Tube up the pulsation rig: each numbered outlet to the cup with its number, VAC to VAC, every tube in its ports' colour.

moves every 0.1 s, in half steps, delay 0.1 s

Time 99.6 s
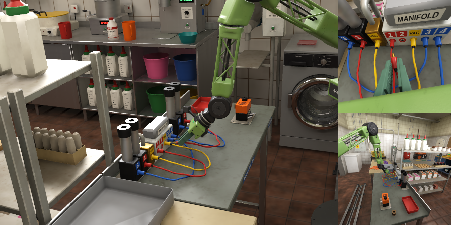C523 R493692615430570514519500598013e568535616

R459540537500532500500
R466542527502518500500
R473532516500508500500
R485516507
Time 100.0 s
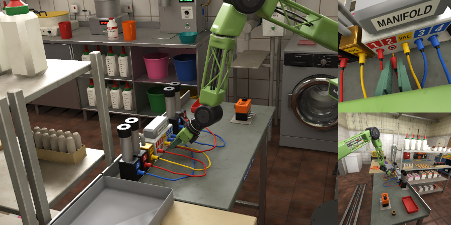C523 R485700622434570527538500592013e562545615

R494504502500500500500
hold
hold
R492502501
R482502503
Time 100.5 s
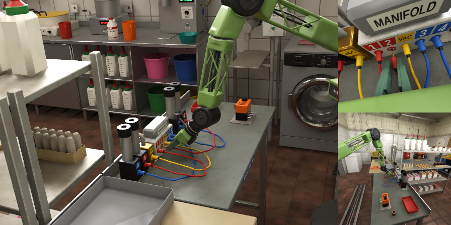C523 R483701623434570528539500592013e561547616

R479502508
R479498510
R479498510500500502500
R477500510502500504500
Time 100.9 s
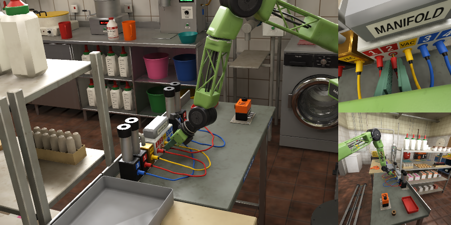C523 R479701624434570528539500592013e560548617

R475498510
R471498510502500506500
R471498508
hold
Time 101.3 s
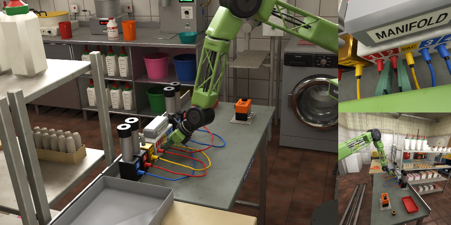C523 R477701625434570529539499592013e559549618

hold
R490498501500500504500
R502500498498500500500
R504500498
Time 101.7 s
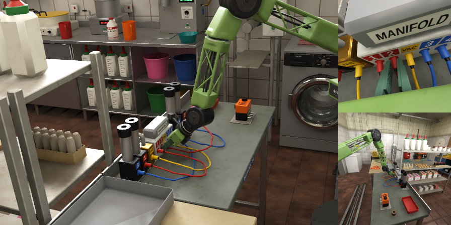C523 R477701625434570529539499592013e559549618

R504500500
R504500500
hold
R504500500500500500511
R502500500
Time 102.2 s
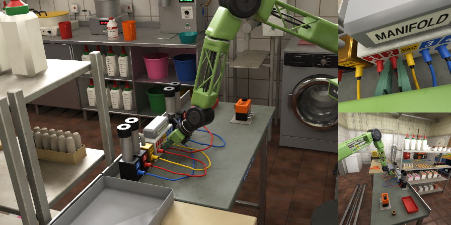C523 R477701625434570528539500592013e559549618

hold
hold
R502496500
R517484493
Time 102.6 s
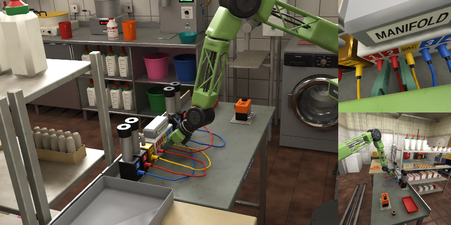C523 R477701625434570528539500592024e559549618

R537468485
R560452477
R576444472500500498500
R588440467
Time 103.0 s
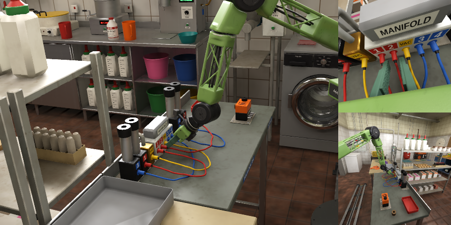C523 R485695622434570528539500592024e564542615

R591440465500500498536
R593442464
R595442464
R594446466
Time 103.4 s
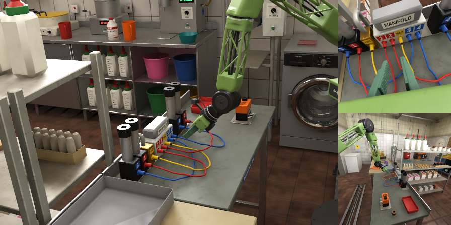C523 R502683615434570527539500592029e577526609

R586450469
R574458474
R562466477
R547474482
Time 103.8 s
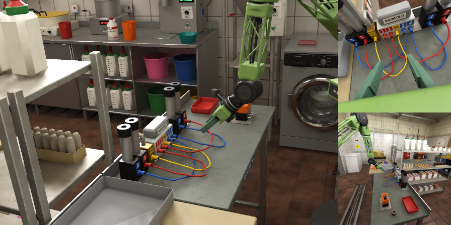C523 R522672608434570527539500592060e590514602

R533482487
R517490493
R506496498
hold
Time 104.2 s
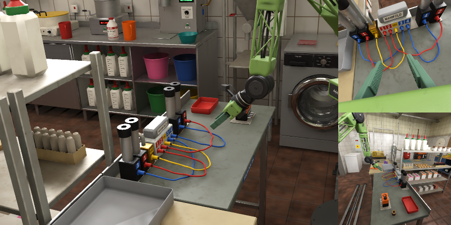C523 R531667605435571527539500592060e596509600

hold
hold
hold
hold
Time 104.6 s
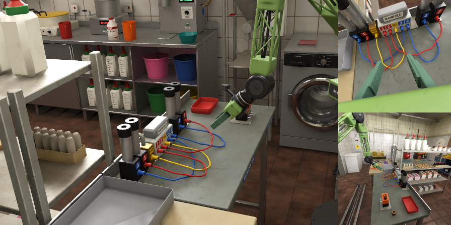C523 R532666605435571528539500592060e596509600

hold
hold
hold
